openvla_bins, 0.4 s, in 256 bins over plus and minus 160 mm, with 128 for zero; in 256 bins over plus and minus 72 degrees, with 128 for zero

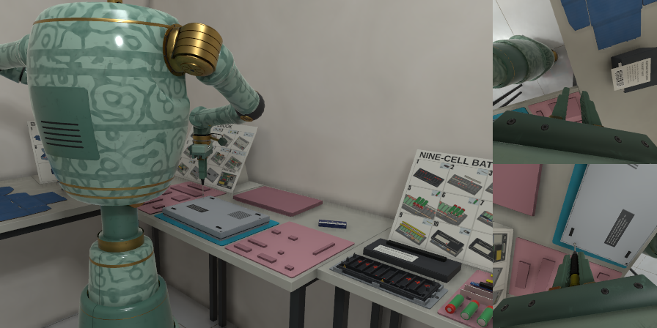R -161 41 1543, 0 97 23, -18 22 -96, 14. L -588 -43 1532, -1 97 23, -25 -22 94, 22. Base. Camera 506, 1 -97 -22

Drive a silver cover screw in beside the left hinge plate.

127 128 128 129 40 106 1 128 128 128 128 128 128 51 128 128 128
